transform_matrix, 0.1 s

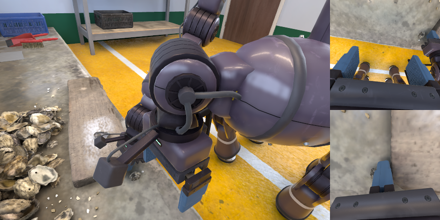R 681 -182 35, 35 2 -94, 4 -100 -1, 0. L 687 40 260, -1 0 -100, 0 -100 0, 94. Camera 814 186 517, -49 -67 -56, -83 56 6
right matrix: 0.937 0.040 0.348 0.681 0.035 -0.999 0.020 -0.182 0.349 -0.007 -0.937 0.035; gripper: 0.000
left matrix: 1.000 -0.001 -0.007 0.687 -0.001 -1.000 -0.002 0.040 -0.007 0.002 -1.000 0.260; gripper: 0.094

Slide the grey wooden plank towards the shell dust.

right matrix: 0.937 0.073 0.340 0.653 0.070 -0.997 0.019 -0.195 0.341 0.006 -0.940 0.033
left matrix: 1.000 -0.002 -0.008 0.687 -0.002 -1.000 -0.001 0.040 -0.008 0.001 -1.000 0.260
